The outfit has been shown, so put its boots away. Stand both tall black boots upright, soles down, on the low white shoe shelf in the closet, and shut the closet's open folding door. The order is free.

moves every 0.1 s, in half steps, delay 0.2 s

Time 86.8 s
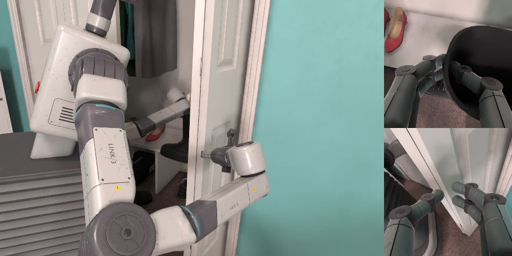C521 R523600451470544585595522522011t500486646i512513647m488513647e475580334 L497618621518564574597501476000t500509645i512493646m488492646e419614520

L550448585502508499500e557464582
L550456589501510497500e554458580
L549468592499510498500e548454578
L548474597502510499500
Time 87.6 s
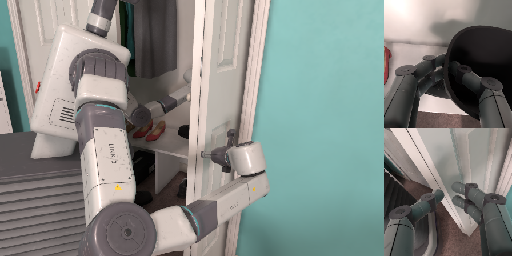C521 R523600451470544585595522522011t500486646i512513647m488513647e475580334 L521601656527564572594501465000t500509645i512493646m488492646e442597551

L528512560502506499500
L523518549502506499500
L516520537
L512522523
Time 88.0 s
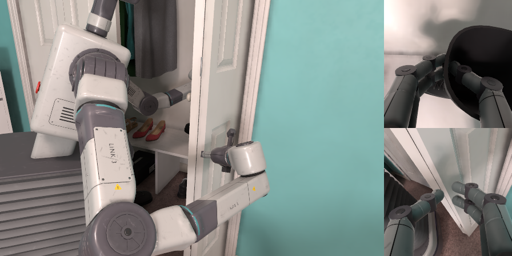C521 R523600451470544585595522522011t500486646i512513647m488513647e475580334 L529603671530564570592501460000t500509645i512493646m488492646e448587561

L506522510502502499500
L502516503m500521489
hold
hold
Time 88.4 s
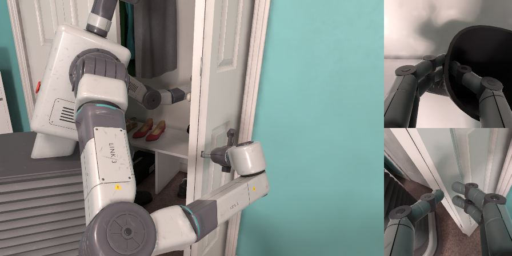C521 R523600451470544585595522522011t500486646i512513647m488513647e475580334 L533609677532564570591501458000t500509645i512493646m488492646e451581565

hold
hold
hold
hold
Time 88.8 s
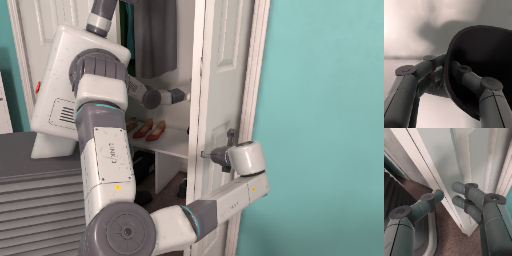C521 R523600451470544585595522522011t500486646i512513647m488513647e475580334 L533610677532564570591501458000t500509645i512493646m488492646e451581565

L499492494
hold
hold
hold
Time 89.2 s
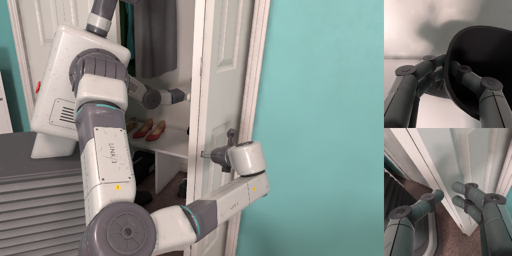C521 R523600451470544585595522522011t500486646i512513647m488513647e475580334 L533610677532564570591501458000t500509645i512493646m488492646e451581565

L489510493
L481528488
L480536486
L483528487
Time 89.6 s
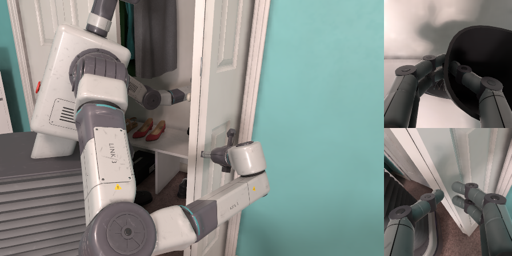C521 R523600451470544585595522522011t500486646i512513647m488513647e475579334 L532611677532564570591501458000t500509645i512493646m488492646e450582565

L485520488
L487514494
L485510509
L483508522
